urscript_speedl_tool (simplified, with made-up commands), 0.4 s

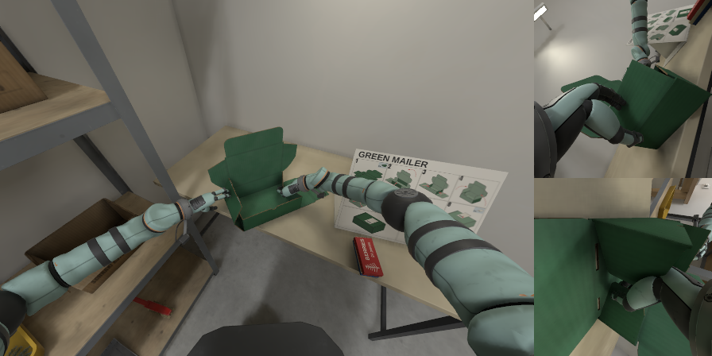R 71 588 523, -30 62 72, -86 16 -49, 0, tips 18 35 102, 18 45 105, 3 39 104. L -159 507 390, 37 74 56, -71 61 -34, 55, tips 13 -5 105, 17 -73 105, 3 -73 106. Base. Head -3 39. Camera 613, 1 71 71, 100 -1 0

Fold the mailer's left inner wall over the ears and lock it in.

right: speedl(in_tool([0.000, 0.000, 0.000, 0.00, 0.00, 0.00]), a=5)
right: rq_move(255)
right: set_thumb([0.000, 0.000, 0.000])
right: set_index([0.000, 0.000, 0.000])
right: set_middle([0.000, 0.000, 0.000])
left: speedl(in_tool([0.025, -0.098, 0.092, -0.06, -0.18, 0.04]), a=5)
left: rq_move(89)
left: set_thumb([-0.001, -0.008, 0.000])
left: set_index([0.000, 0.007, -0.001])
left: set_middle([0.000, 0.008, -0.001])
set_base([0.000, 0.000, 0.000])
set_head([0.00, 0.00])
